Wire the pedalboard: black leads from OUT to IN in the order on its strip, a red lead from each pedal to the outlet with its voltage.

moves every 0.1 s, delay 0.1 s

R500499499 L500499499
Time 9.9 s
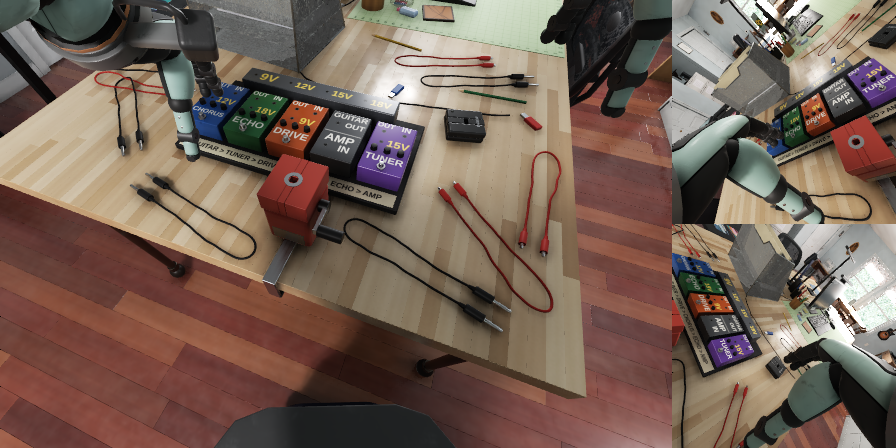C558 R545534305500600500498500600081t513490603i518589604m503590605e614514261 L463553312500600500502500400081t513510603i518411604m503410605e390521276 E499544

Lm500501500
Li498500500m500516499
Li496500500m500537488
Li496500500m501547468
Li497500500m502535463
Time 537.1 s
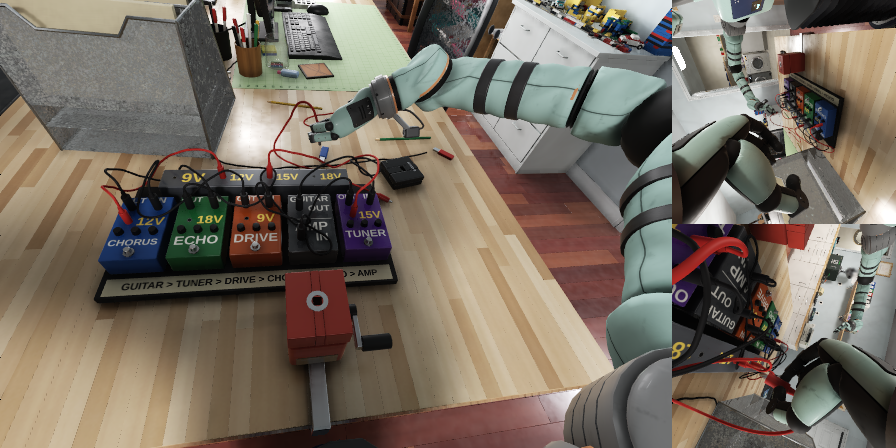C550 R495582364433555550440500420001t515530590i515549591m505538553e587539312 L360548271492564576401501489020t513483591i514438592m505463562e376528175 E476538

R501509500t501505498i501495497
Rt501504499i501495498
hold
hold
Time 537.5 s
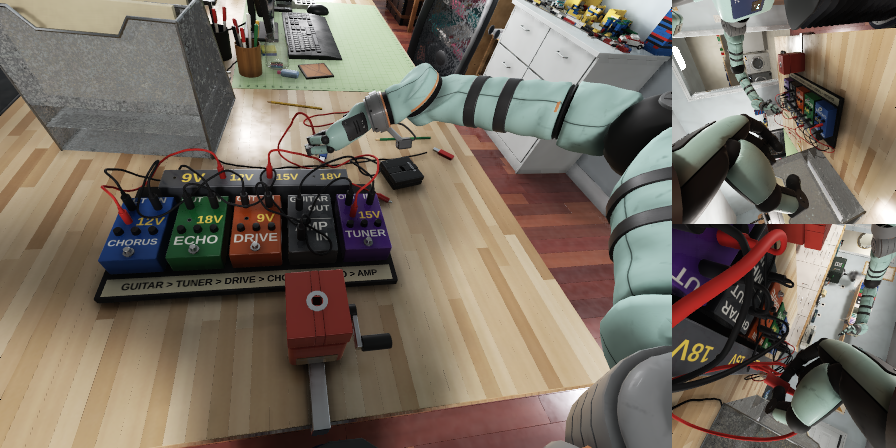C550 R494586364433554550440501420001t516529590i516549591m505538553e586540312 L360548271492564576401501489020t513483591i514438592m505463562e376528175 E476538

Ri500495497
R501499499
hold
hold
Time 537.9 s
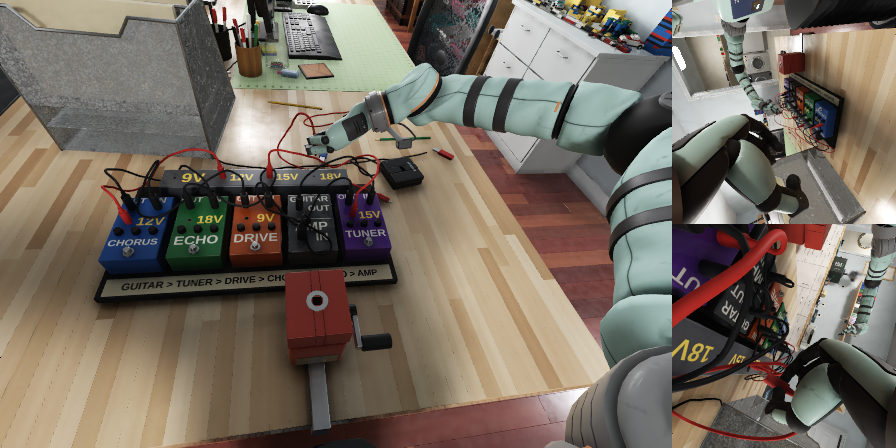C550 R494586364433554551440501420001t516529591i515549591m505538553e586540312 L360548271492564576401501489020t513483591i514438592m505463562e376528175 E476538

hold
R501502500
R501506500
R500511500
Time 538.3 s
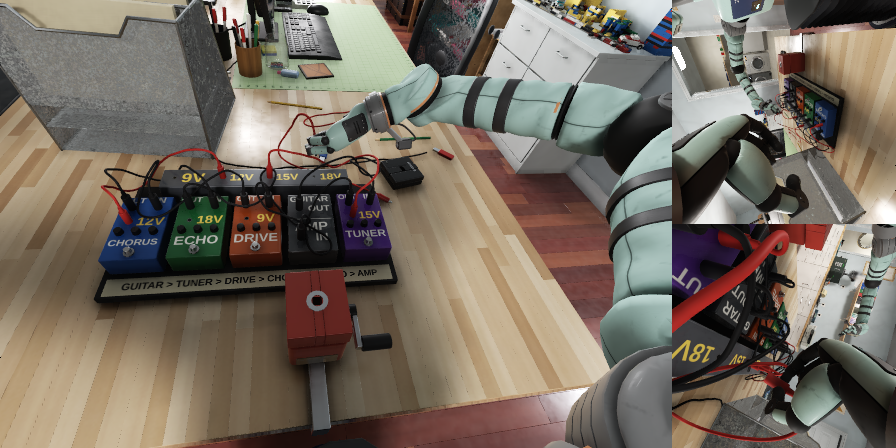C550 R494587364433554551440501420001t516529591i515548591m505538553e586541313 L360548271492564576401501489020t513483591i514438592m505463562e376528175 E476538

R500516500
R501517500t500505497i501496498
R501516500
R500512499
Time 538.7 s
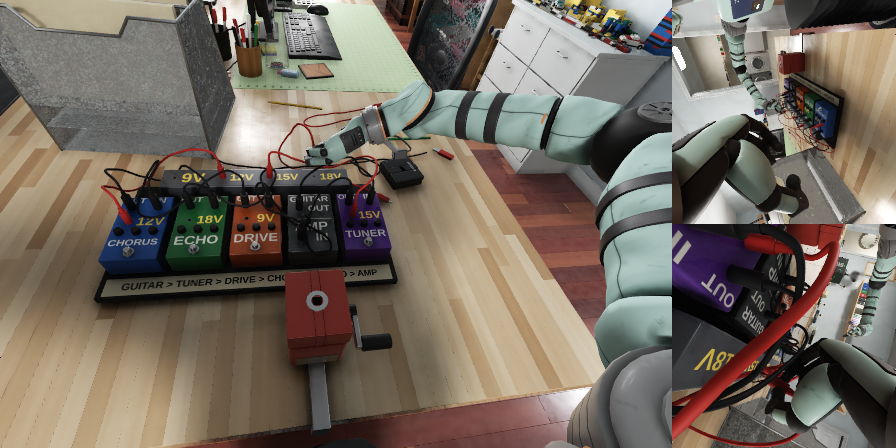C550 R494594365433554551440501420001t516529591i515549591m505538553e585546314 L360548271492564576401501489020t513483591i514438592m505463562e376528175 E476538

R500508499
R501505499
R501503499
hold
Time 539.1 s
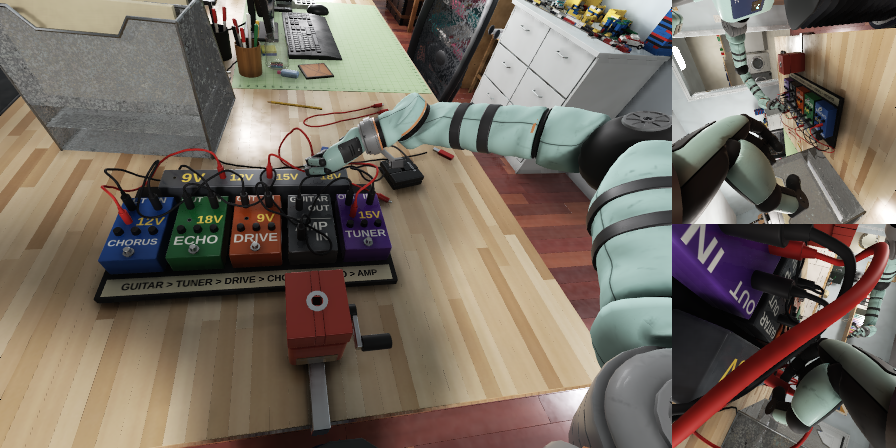C550 R494598365433554550440501420001t515529590i516549591m505538553e585547314 L360548271492564576401501489020t513483591i514438592m505463562e376528175 E476538

hold
hold
R501499499
R501501499
hold
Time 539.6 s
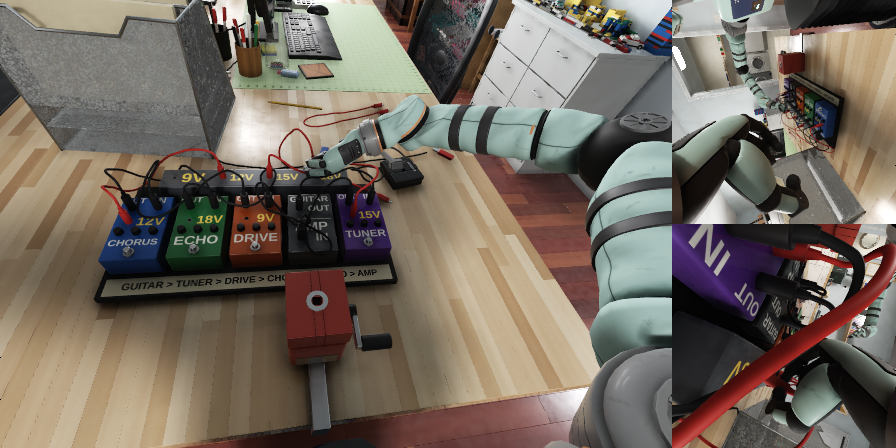C550 R494599365433554550440501420001t515529590i516549591m505538553e585548314 L360548271492564576401501489020t513483591i514438592m505463562e376528175 E476538

R501500499
hold
R500499499
hold
hold
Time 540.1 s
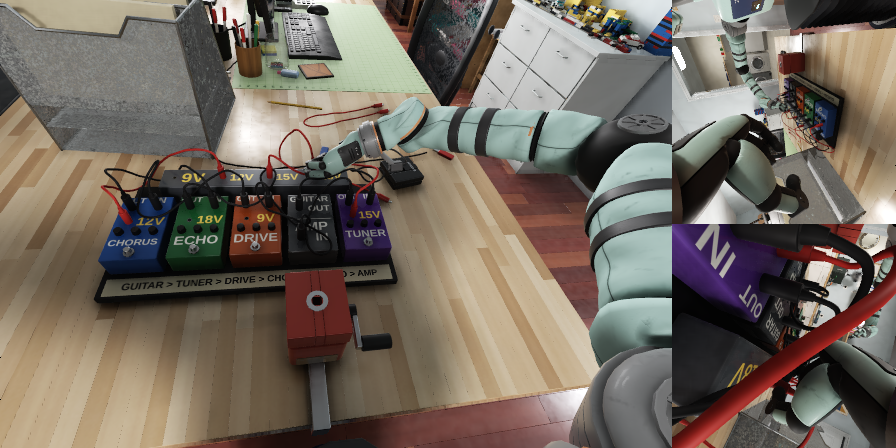C550 R494600365433554550440501420001t515529590i516549591m505538553e585548314 L360548271492564576401501489020t513483591i514438592m505463562e376528175 E476538

R501500500
R501502500
R501503499
Rt500506498i501495498
R501502499t501507497i501494497
